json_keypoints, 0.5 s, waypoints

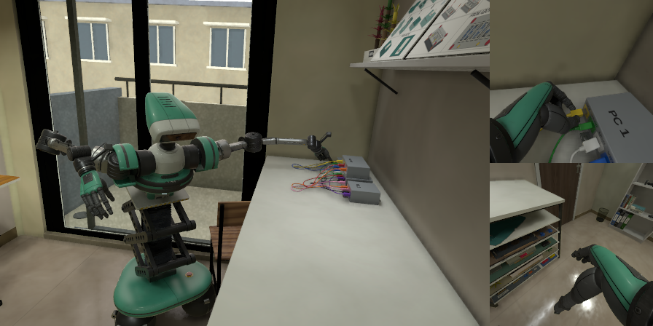R 416 -337 65, 15 44 -88, 94 -34 -1, 96, tips 15 -12 123, 21 106 124, 4 106 125, -13 107 122, -28 104 102. L 327 955 36, 43 52 -74, 76 -65 -2, 3, tips 16 -33 124, 16 -58 125, 7 -45 64, -10 -43 57, -22 -42 52. Base. Camera 1542 -588 568, -77 57 -29, 58 81 5
{"right": {"points": [398.0, -390.1, 170.9, 361.4, -317.4, 65.4, 470.4, -356.8, 64.1], "thumb": [15.0, -12.0, 123.1], "index": [21.1, 105.6, 124.2], "middle": [4.0, 106.3, 125.3], "ring": [-12.5, 106.7, 121.6], "little": [-28.1, 104.4, 102.2]}, "left": {"points": [275.7, 891.8, 124.0, 335.9, 947.3, 35.5, 318.4, 962.2, 35.9], "thumb": [16.2, -33.4, 124.5], "index": [15.8, -58.3, 125.0], "middle": [6.8, -44.6, 64.1], "ring": [-10.1, -42.6, 56.9], "little": [-22.0, -41.6, 51.8]}, "base": [0.0, 0.0, 0.000]}

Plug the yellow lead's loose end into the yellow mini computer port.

{"right": {"points": [398.4, -389.8, 171.1, 361.7, -317.1, 65.6, 470.8, -356.5, 64.2]}, "left": {"points": [272.2, 898.7, 123.0, 335.2, 951.3, 34.8, 320.0, 964.3, 34.0], "thumb": [17.4, -51.0, 118.3], "index": [18.8, -41.4, 118.1], "middle": [6.8, -45.2, 63.4], "ring": [-10.1, -42.6, 56.2], "little": [-21.9, -41.6, 51.1]}, "base": [0.0, 0.1, 0.000]}
